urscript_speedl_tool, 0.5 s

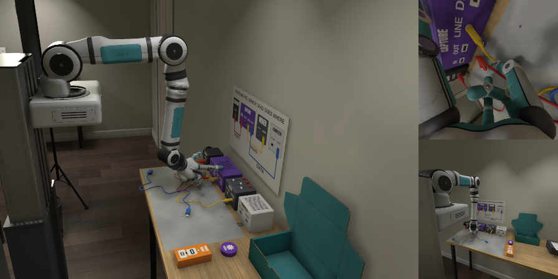R -16 718 1309, 48 68 55, -87 47 16, 91, tips 0 -124 124, 14 -5 145, -12 -17 93, -9 13 145, -111 -36 130. Base. Camera 745, 2 37 93, 100 -5 0

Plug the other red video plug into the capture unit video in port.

speedl(in_tool([0.000, 0.000, 0.000, 0.00, 0.00, 0.00]), a=5)
rq_move(117)
set_thumb([0.000, 0.000, 0.000])
set_index([-0.032, 0.010, -0.024])
set_middle([0.000, 0.000, 0.000])
set_ring([0.020, -0.028, -0.025])
set_little([0.000, 0.000, 0.000])
set_base([0.000, 0.000, 0.000])
